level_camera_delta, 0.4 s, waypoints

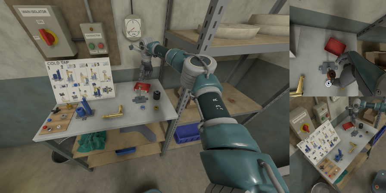R -23 361 578, -27 84 -47, 28 54 80, 54, tips 15 13 125, 24 81 126, 6 81 126, -10 40 66, -21 39 59. Camera 524, 0 67 74, 100 0 0

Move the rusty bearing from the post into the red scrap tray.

R500502494485496499500t500500500i500500500m500499500r500500500l500500500
